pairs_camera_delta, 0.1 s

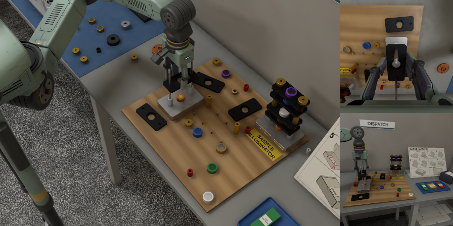R 24 -105 1288, 1 60 80, -59 -64 49, 47. Base. Camera 1909, -1 -60 -80

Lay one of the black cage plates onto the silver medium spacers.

position x=+1 y=+17 z=+23 rotation rx=+0.0 ry=+0.1 rz=-0.1 grip=-9 | base forward=+0 left=+0 turn_left=+0.0
